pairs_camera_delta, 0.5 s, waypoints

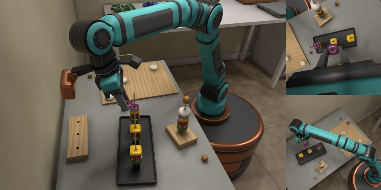R -55 23 674, 31 73 61, 5 63 -78, 33. Camera 660, 0 -78 -63

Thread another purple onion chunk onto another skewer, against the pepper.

position x=+22 y=+13 z=+11 grip=-6
